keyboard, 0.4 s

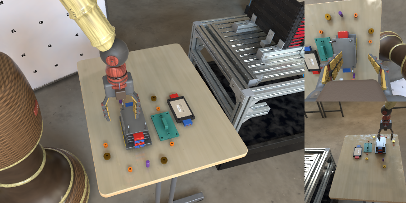R -104 714 582, 0 100 0, -97 0 -26, 89. Camera 1538, 1 74 67, 100 -1 0

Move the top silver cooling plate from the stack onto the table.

> a1 f13 x55
